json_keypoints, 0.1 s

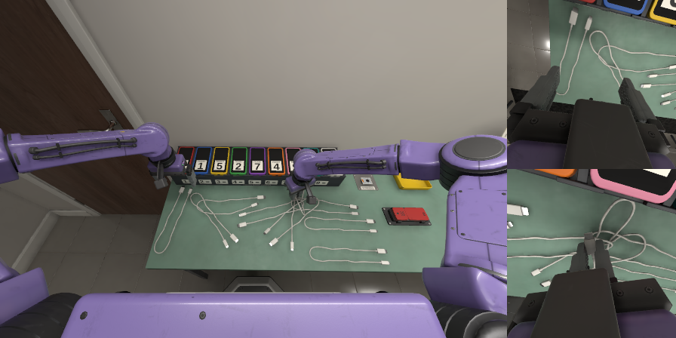R 469 -164 864, 0 0 -100, 39 -92 0, 15. L 461 258 977, 0 0 -100, 0 -100 0, 94. Base. Head 0 55. Camera 122 0 1540, 57 0 -82, 0 -100 0
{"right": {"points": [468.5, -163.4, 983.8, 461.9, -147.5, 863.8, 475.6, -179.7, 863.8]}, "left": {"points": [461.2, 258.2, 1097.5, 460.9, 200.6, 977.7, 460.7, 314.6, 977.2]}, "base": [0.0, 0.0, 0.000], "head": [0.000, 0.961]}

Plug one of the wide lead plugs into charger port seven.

{"right": {"points": [488.6, -160.4, 971.1, 488.8, -151.0, 851.0, 491.0, -170.8, 851.2]}, "left": {"points": [461.2, 258.3, 1097.4, 460.9, 200.8, 977.7, 460.7, 314.8, 977.1]}}
